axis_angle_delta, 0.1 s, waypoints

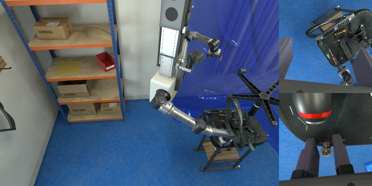R 636 -28 98, 0 0 -100, 75 66 0, 24. L 282 451 640, 25 22 -94, 97 -9 24, 94. Base. Camera 385 -1086 1585, -37 60 -72, 86 51 -1

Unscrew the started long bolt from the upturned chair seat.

right position: -0.1 0.0 0.0; rotation: 0.00 0.00 -1.00 27.4
base: 0.0 0.0 0.0
